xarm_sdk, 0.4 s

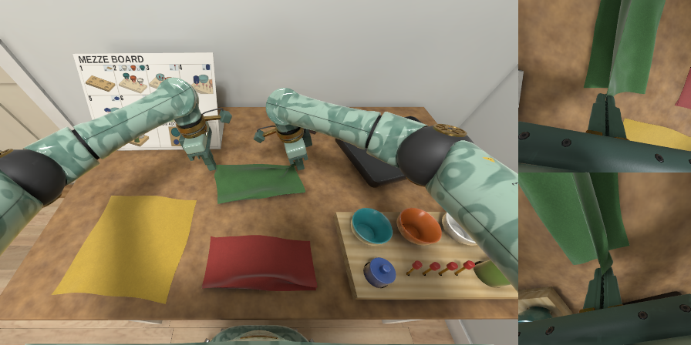R 560 -121 64, -2 -32 -95, 100 8 -5, 2. L 548 138 75, -10 -19 -98, -99 -7 11, 2. Base. Head 0 52. Camera 151 0 544, 62 0 -78, 0 -100 0
right.set_servo_cartesian([559.8, -120.9, 63.6, -176.9, 18.3, 95.6])
right.set_gripper_position(13)
left.set_servo_cartesian([548.3, 138.1, 75.0, 173.6, -10.3, -84.9])
left.set_gripper_position(12)
base.move(0.0, 0.0, 0.0)
head.move(0.1, 51.6)

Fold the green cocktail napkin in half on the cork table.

right.set_servo_cartesian([582.8, -116.4, 43.5, -175.6, 18.3, 96.7])
right.set_gripper_position(29)
left.set_servo_cartesian([565.7, 140.7, 48.6, 170.7, -9.1, -83.5])
left.set_gripper_position(28)
base.move(-0.1, 0.0, 0.0)
